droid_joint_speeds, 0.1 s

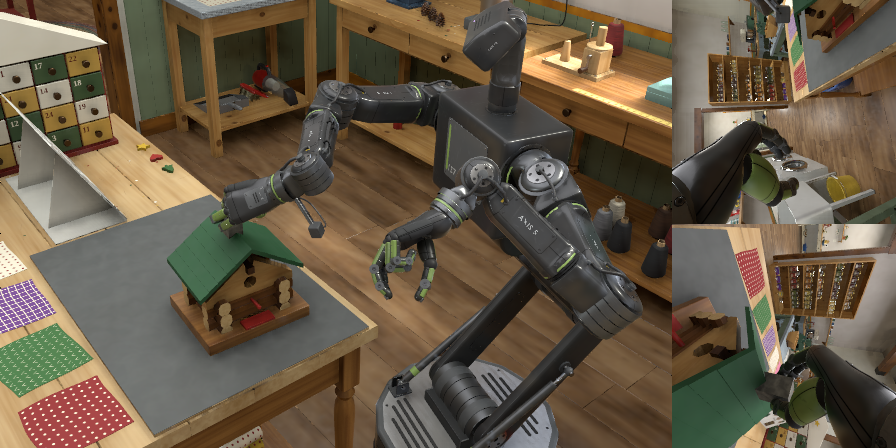R joints 104 -7 -101 59 50 -94 34, 623 -17 248, 16 -75 -64, 98 21 0, 26, tips 15 27 124, 24 67 126, 5 67 125, -10 43 56, -22 42 51. L joints 59 73 -23 128 58 -94 -9, 443 396 310, 35 61 -71, -86 50 0, 35, tips 15 -22 124, 24 -72 126, 6 -72 125, -10 -40 66, -21 -39 59. Torso joints 368. Base. Camera 900 1237 1049, -31 -78 -54, -93 37 0

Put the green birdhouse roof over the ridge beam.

[-0.19, 0.00, 0.12, 0.00, -0.24, -0.04, 0.01, 0.88, 0.000, 0.000, 0.000, 0.000, 0.000, 0.000, 0.000, 0.000, 0.000, 0.000, 0.000, 0.000, 0.000, 0.000, 0.000, 0.01, 0.00, 0.00, -0.01, 0.01, -0.01, -0.01, 0.64, 0.000, 0.000, 0.000, 0.000, 0.000, 0.000, 0.000, 0.000, 0.000, 0.000, 0.000, 0.000, 0.000, 0.000, 0.000, -0.005, 0.000, 0.000, 0.00]
